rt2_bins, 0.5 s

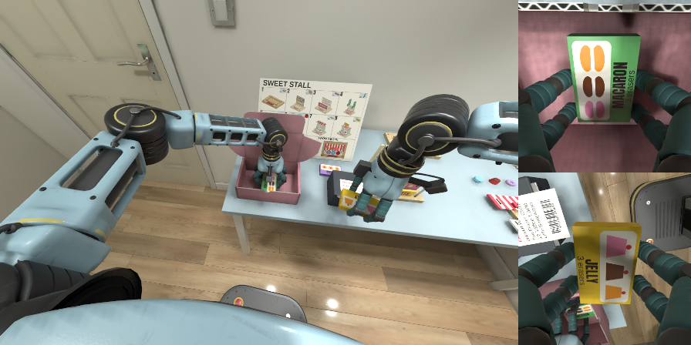R 378 -180 940, 0 0 -100, -98 19 0, 49, tips 19 -31 131, 19 35 131, -19 34 131, -19 -32 131. L 511 57 785, 0 0 -100, -8 100 0, 49, tips 19 32 130, 19 -34 131, -19 -33 131, -19 32 131. Base. Head 12 51. Camera 128 15 1309, 61 13 -78, 21 -98 0

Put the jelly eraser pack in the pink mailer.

0 128 128 128 128 128 128 175 128 128 128 128 128 128 128 128 128 128 128 128 128 128 128 128 128 128 131 128 137 129 128 114 130 128 114 130 128 142 130 128 128 128 128 128
